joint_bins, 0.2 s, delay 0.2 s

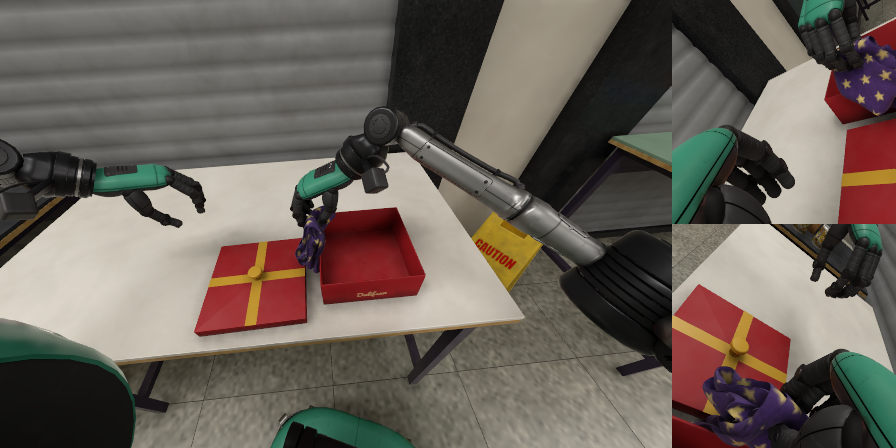R joints 79 9 -66 83 91 -72 -34, 446 153 962, -1 7 -100, -18 98 7, 6, tips 17 47 122, 21 69 125, 3 67 125, -13 62 121, -27 66 110. L joints -44 61 66 118 111 -66 -39, 387 407 990, 19 -17 -97, -76 60 -25, 34, tips 15 -22 125, 21 -71 125, 4 -71 125, -12 -71 122, -28 -73 109. Torso joints 229. Base. Head 15 37. Camera 146 23 1282, 68 21 -71, 26 -97 -4

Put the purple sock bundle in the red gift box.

121 144 128 131 133 129 113 0 128 128 128 128 128 128 128 128 128 128 128 128 128 128 128 128 128 128 128 128 128 128 90 128 128 128 128 128 128 128 128 128 128 128 128 128 128 128 128 128 128 128 128 128
